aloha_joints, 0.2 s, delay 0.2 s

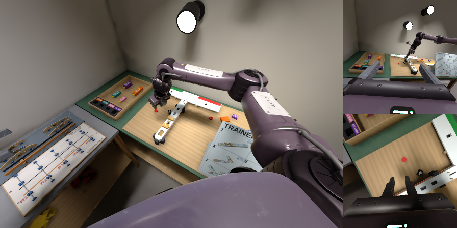R joints 83 33 -85 85 -74 -17 -58, 600 -115 154, 32 10 -94, 30 -96 0, 29. L joints -32 66 44 93 -61 60 -136, 448 400 327, 48 -88 -7, -87 -48 11, 110. Torso joints 749. Base. Head -20 50. Camera 126 -23 655, 60 -22 -77, -35 -94 0
[-0.553, 1.159, 0.776, 1.625, -1.067, 1.052, -2.378, 1.00, 1.449, 0.577, -1.475, 1.492, -1.296, -0.297, -1.020, 0.26, 0.749, 0.000, 0.000, 0.000, -0.356, 0.879]

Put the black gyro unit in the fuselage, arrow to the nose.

[-0.554, 1.158, 0.776, 1.627, -1.067, 1.051, -2.379, 1.00, 1.420, 0.455, -1.577, 1.200, -1.300, -0.217, -0.925, 0.26, 0.750, 0.000, 0.000, 0.000, -0.355, 0.879]
